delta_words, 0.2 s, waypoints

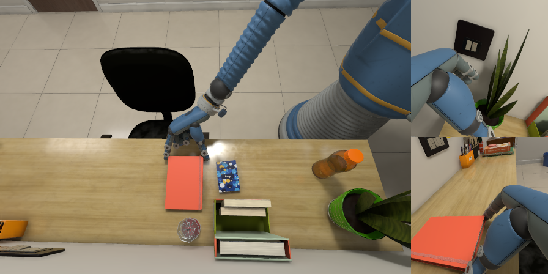R -108 773 236, -2 77 -64, -100 0 2, 100, tips 25 -10 198, 26 159 200, 11 72 101, -19 69 90. L 585 457 161, -66 67 -34, -39 8 92, 154, tips 26 17 196, 37 -167 199, 7 -168 200, -22 -169 194. Camera 807, -3 92 38, 100 3 0

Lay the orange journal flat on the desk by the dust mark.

R down 9 away 1 tipaway 0 close 15t500508502i501492502m500500500r500500500 L right 0 tipaway 0
